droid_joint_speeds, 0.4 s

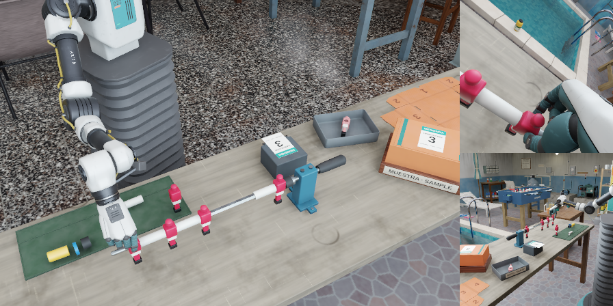R joints 41 23 63 15 -70 8, 609 -453 130, -5 4 -100, 95 -31 -6, 13, tips 15 27 124, 15 66 125, 7 45 63, -10 42 56, -22 42 51. Torso joints 387. Base. Camera 1281 -770 1060, -52 53 -67, 73 68 -2

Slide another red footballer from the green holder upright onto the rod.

[-0.07, 0.03, 0.30, -0.03, -0.14, 0.09, 0.74, 0.000, -0.026, 0.002, -0.002, 0.027, 0.002, 0.000, -0.001, 0.014, 0.001, -0.002, 0.008, 0.001, -0.005, 0.009, 0.000, 0.000, 0.000, 0.000]
